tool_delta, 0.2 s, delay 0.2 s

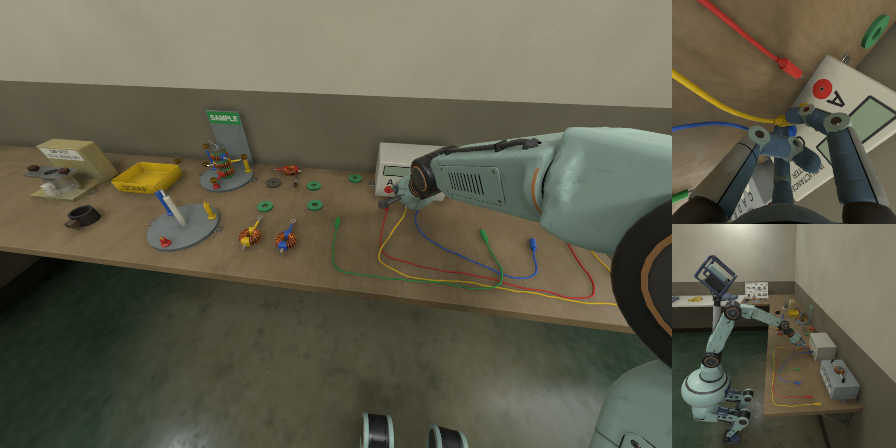R 207 411 519, 8 77 64, 11 -64 76, 18, tips 0 28 100, 12 4 142, -11 2 142. Base. Camera 1279, 0 70 71, 100 0 0

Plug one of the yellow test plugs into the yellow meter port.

R500500503500501499485t500499500i486497493m514498493 B500500500
